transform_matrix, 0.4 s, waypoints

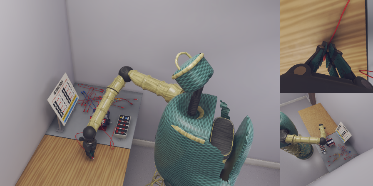R 638 27 43, 3 2 -100, -38 -92 -3, 9. Base. Camera 56 934 1534, 21 -73 -65, -94 -34 8
matrix: 0.924 -0.382 0.026 0.638 -0.382 -0.924 0.024 0.027 0.015 -0.032 -0.999 0.043; gripper: 0.009
base: 0.000 0.000 0.000

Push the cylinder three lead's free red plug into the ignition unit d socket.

matrix: 0.946 -0.155 0.285 0.575 -0.217 -0.956 0.198 -0.015 0.241 -0.249 -0.938 0.099; gripper: 0.000
